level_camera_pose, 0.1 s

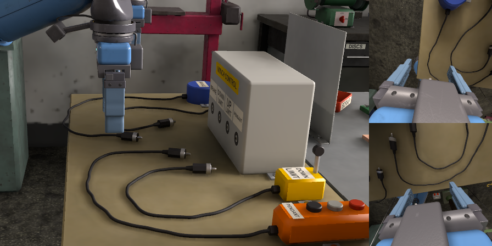R -105 269 806, 0 100 0, 18 0 -98, 94. L -122 269 1309, 0 100 0, 18 0 -98, 94. Base. Camera 1250, 2 33 95, 100 -5 0
R474567451500600500518500402094 L470567577500600500518500402094 B500500500

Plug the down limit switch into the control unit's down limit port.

L469567577500600500518500402094 B517499510
